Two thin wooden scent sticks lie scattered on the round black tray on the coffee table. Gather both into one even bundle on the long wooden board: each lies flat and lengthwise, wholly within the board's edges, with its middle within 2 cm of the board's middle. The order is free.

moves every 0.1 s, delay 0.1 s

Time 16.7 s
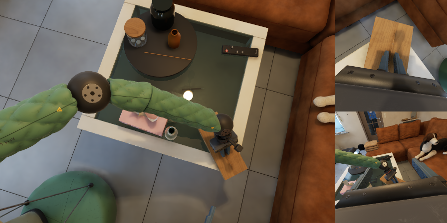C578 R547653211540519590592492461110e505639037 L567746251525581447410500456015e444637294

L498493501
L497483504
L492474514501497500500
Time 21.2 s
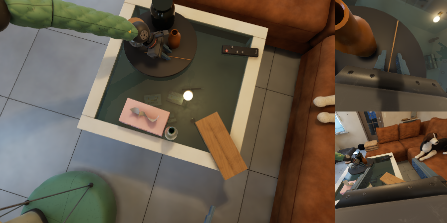C578 R547654211540519590592492461110e504639037 L503744373560580490483500401028e375621346

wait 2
L499498499500500500472
hold
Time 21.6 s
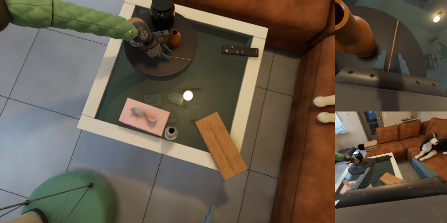C578 R547653211540519590592492461110e504639037 L503744373559580490483500401028e375621346

hold
hold
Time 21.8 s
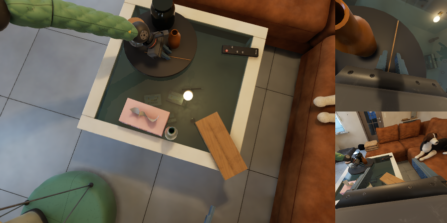C578 R547653211540519590592492461110e504639037 L502744373559580490483500401012e375621346

hold
L500498500
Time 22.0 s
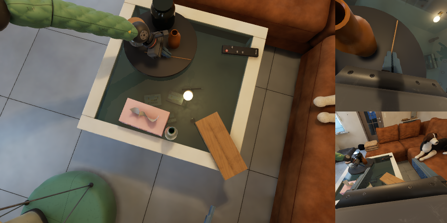C578 R547653211540519590592492461110e504639037 L503744373559580490483500401002e375621346

hold
hold
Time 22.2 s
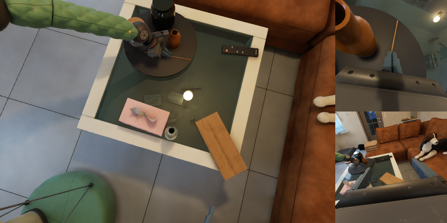C578 R547653211540519590592492461110e504639037 L503744373559580490483500401002e375621346

hold
L500487497
L503477492
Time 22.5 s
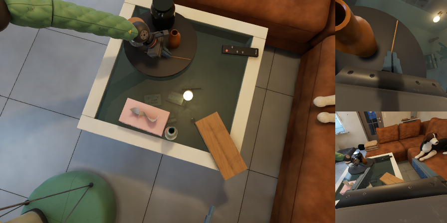C578 R547653211540519590592492461110e504639037 L503744373559580490483500401002e375620346

L513471478
L521476462
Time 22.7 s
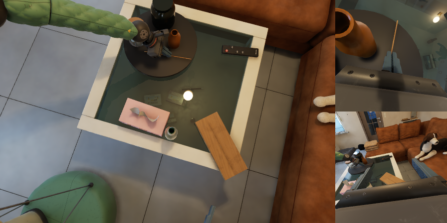C578 R547653211540519590592492461110e504639037 L504739371560580490484500401002e376615346

L527484453501501500500
R500499499 L529490449500503500500
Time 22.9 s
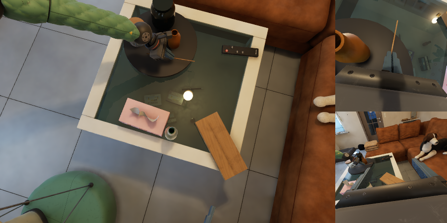C578 R547653211540519590591492460110e504639037 L509734362560580490483500401002e381609345

L529495448500508500500e537499486
L527498448500512500500e532510487
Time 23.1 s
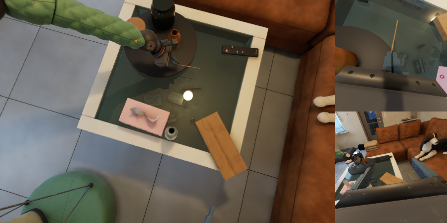C578 R547653211540519590592492461110e504639037 L514733354560580489482500402002e385607344

L528498447500515500500
R498499500 L527499447500516500500
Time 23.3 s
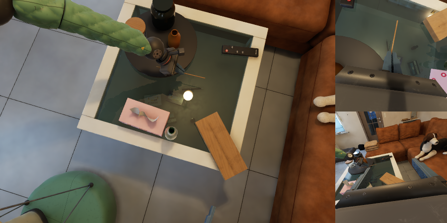C578 R547653211540519590592492461110e504638037 L521733341558580483471500404002e393608340

L527499448500516500500
L527499448500516500500
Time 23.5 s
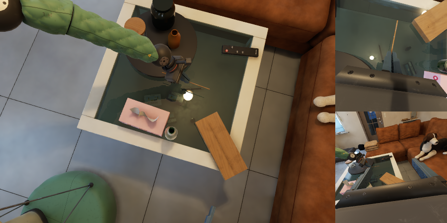C578 R547653211540519590592492461110e504638037 L525733333556580478463500407002e395609339

L527499448500515500500
R499498500 L526499448500515500500e533519479
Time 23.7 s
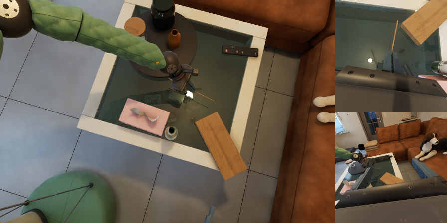C578 R547653211540519590592492460110e504639037 L532733322553580472452500412002e401612336

L526498449500515500500e534519477
L527498449499515500500e533522475
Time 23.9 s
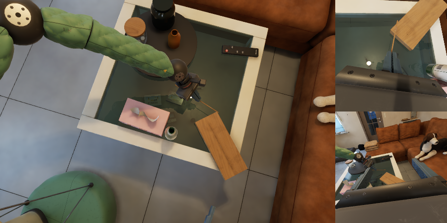C578 R547653211540519590592492460110e504639037 L539734308548580465440500420002e410616331

L526499450500515499500e535523473
L526499448500516499500
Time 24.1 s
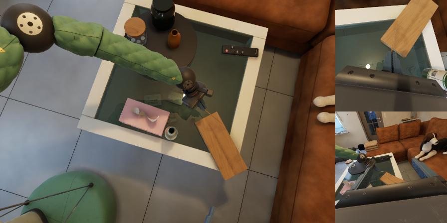C578 R547653211540519590592492461110e504639037 L543733300545580461434500425002e413617328

L526499449500515500500
L526500450500515500500
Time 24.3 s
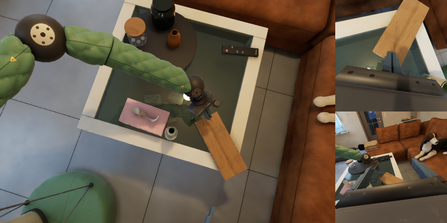C578 R547653211540519590592492460110e504638037 L549734290541580456426501433002e420620323

L525503450500515500500
L525506451500514499500
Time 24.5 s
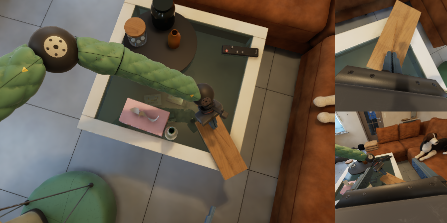C578 R547653211540519590592492460110e504638037 L556734276534580450417500444002e430626313

L521512458500511500500e534529456
L516516469500507500500e528527460
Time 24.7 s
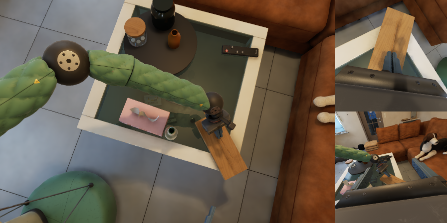C578 R547653211540519590592492460110e504639037 L561736266529580447412500452002e436631306

L509517482
L503516492
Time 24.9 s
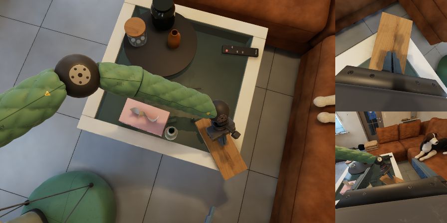C578 R547653211540519590592492461110e505639037 L565740261526580446410500456002e440635300

L500511500
L499506500
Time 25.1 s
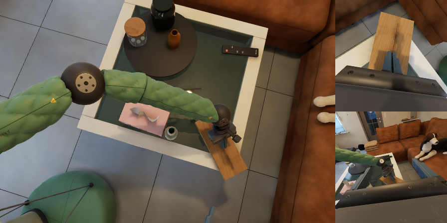C578 R547653211540519590592492461110e505639037 L565744260526580446410500456002e440637299

L499501500
hold
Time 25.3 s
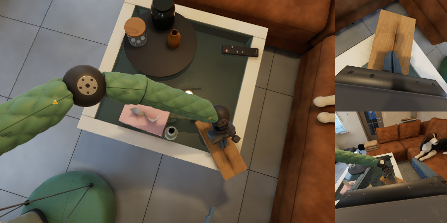C578 R547653211540519590592492460110e504639037 L565745260526580446410500456002e440638299

hold
L499498500
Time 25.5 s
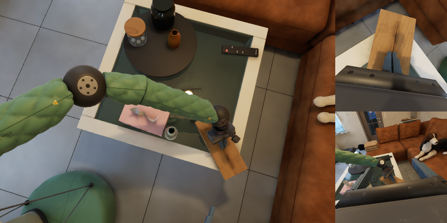C578 R547653211540519590592492461110e504639037 L565745260526580446410500456002e440638299

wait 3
L498498501
hold
hold
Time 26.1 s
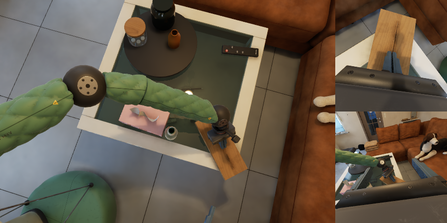C578 R547653211540519590592492461110e505639037 L565745260526580446410500456002e440638299

hold
L499497500
L499497500500500500513
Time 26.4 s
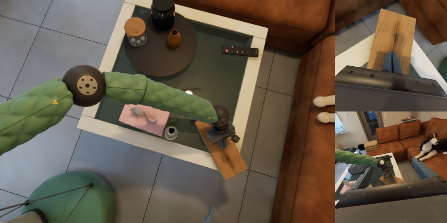C578 R547653211540519590592492461110e505639037 L565745260526580446410500456002e440638299

hold
hold
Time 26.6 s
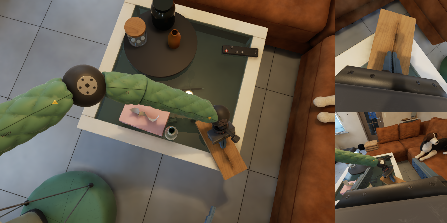C578 R547653211540519590592492461110e505639037 L565745260526580446410500456002e440637299

hold
L499496500
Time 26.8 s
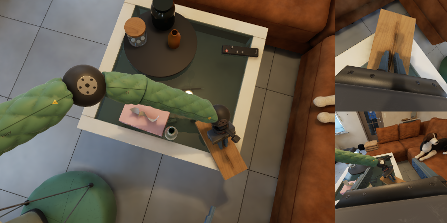C578 R547653211540519590592492461110e505639037 L565745260526580446410500456015e440637299

L499487500
L498476501500500500524
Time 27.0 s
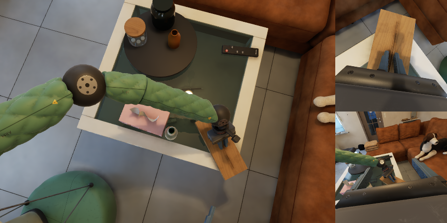C578 R547653211540519590592492461110e505639037 L565743260526580446410500456015e440636300

L497463506
L494455511500500500526
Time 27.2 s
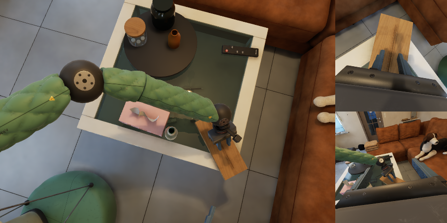C578 R547653211540519590592492461110e504639037 L565737261526580446410500456039e439631303

L491451517e491472516
L488456520500500500526e492476515
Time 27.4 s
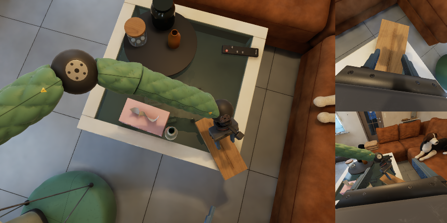C578 R547653211540519590592492461110e505639037 L564729263526580446410500456062e437627305

L489462521e491483513
L490470520500501500527e493489509
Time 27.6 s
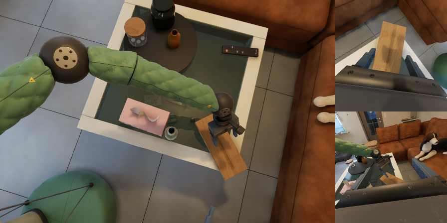C578 R547653211540519590592492461110e504638037 L561720267527580446410500456086e434620310

L492477516
L494484511
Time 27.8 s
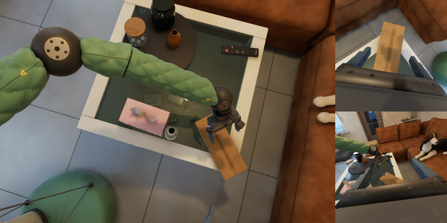C578 R547653211540519590592492461110e504639037 L560715271526580446410500456110e432616314

L496491505
hold
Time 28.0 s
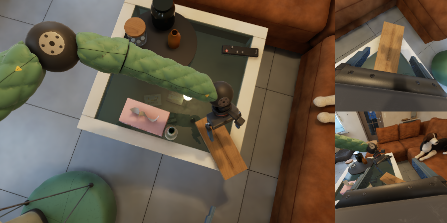C578 R547653211540519590592492461110e504639037 L559712273526580446410500456110e430613315

hold
hold
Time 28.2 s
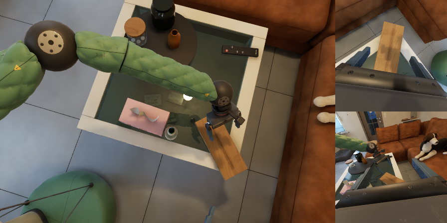C578 R547653211540519590592492461110e504639037 L559712273526580446410500456110e429613316

hold
hold
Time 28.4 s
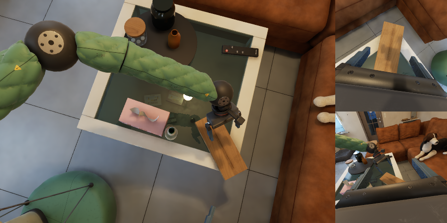C578 R547653211540519590592492461110e504639037 L559712273526580446410500456110e429613316

L498498500
hold
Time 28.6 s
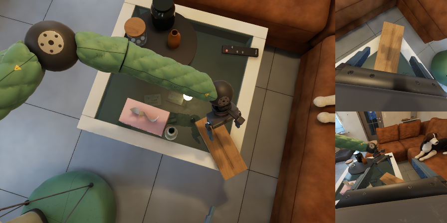C578 R547653211540519590592492461110e504639037 L558712273526580446410500456110e429613316

hold
hold
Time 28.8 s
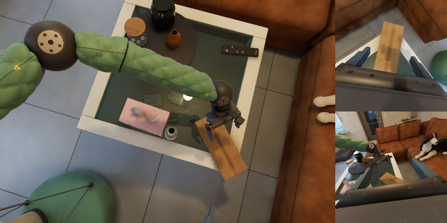C578 R547653211540519590592492461110e504639037 L558712273526580446410500456110e429613316

done
